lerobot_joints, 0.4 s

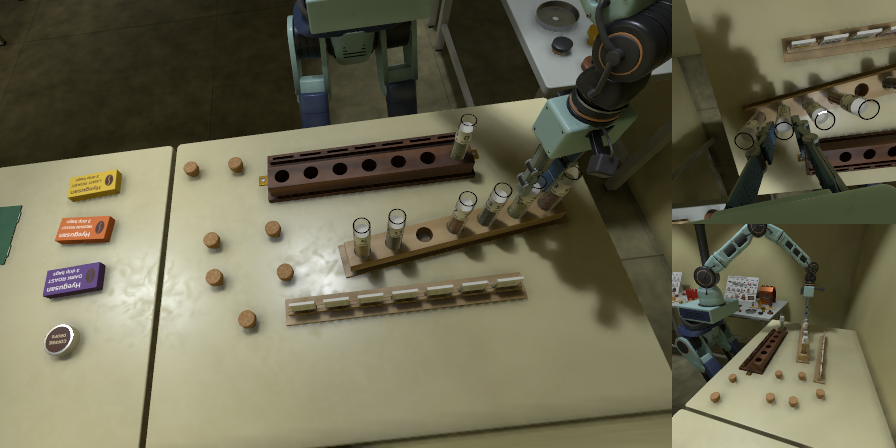R joints -24 44 3 82 -2 54 20, 547 253 146, 0 0 -100, 13 -99 0, 29. Torso joints 343. Base. Camera 868 -79 728, -44 -3 -90, 10 99 -8
{"j1.pos": -24.1, "j2.pos": 43.8, "j3.pos": 2.9, "j4.pos": 82.3, "j5.pos": -2.4, "j6.pos": 54.2, "j7.pos": 20.1, "grip.pos": 21, "t1.pos": 343.0, "forward.pos": 0.0, "left.pos": 0.0, "turn_left.pos": 0.0}

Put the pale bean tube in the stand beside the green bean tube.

{"j1.pos": -24.0, "j2.pos": 41.1, "j3.pos": 3.1, "j4.pos": 81.2, "j5.pos": -2.3, "j6.pos": 57.9, "j7.pos": 20.0, "grip.pos": 0, "t1.pos": 343.1, "forward.pos": 0.0, "left.pos": 0.1, "turn_left.pos": 0.0}
